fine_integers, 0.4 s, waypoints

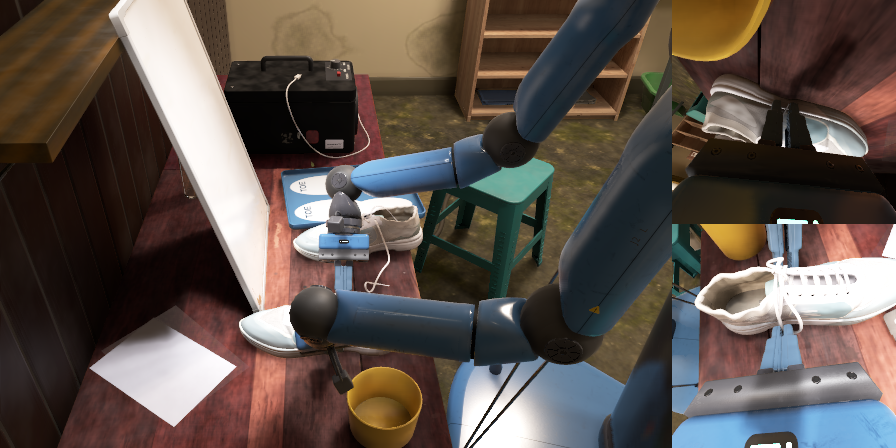R 473 -20 41, -17 69 -70, 97 24 0, 3. L 463 94 43, 2 -52 -85, 93 32 -17, 11. Base. Camera 293 772 825, 19 -78 -60, -97 -25 1
47335,-2024,4119,-15114,-19242,-6313,308,46346,9405,4320,15433,22707,-6238,1102,0,0,0

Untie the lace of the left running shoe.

47330,-2023,4151,-15112,-19243,-6314,48,46344,9394,4236,15435,22705,-6240,23,-17,-19,1
